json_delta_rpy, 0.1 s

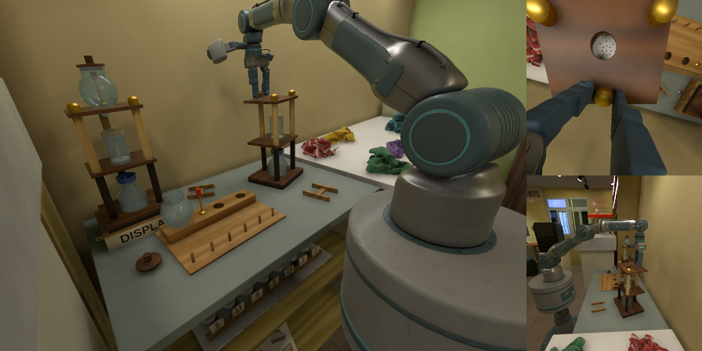R 739 118 355, -2 -1 -100, -37 93 -1, 34. Base. Camera -227 411 453, 87 -27 -41, -32 -95 -6

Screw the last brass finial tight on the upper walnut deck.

{"arm": {"position": {"x": -2.4, "y": -2.4, "z": 0.2}, "rotation": {"roll": 0.2, "pitch": 0.2, "yaw": 12.0}}}
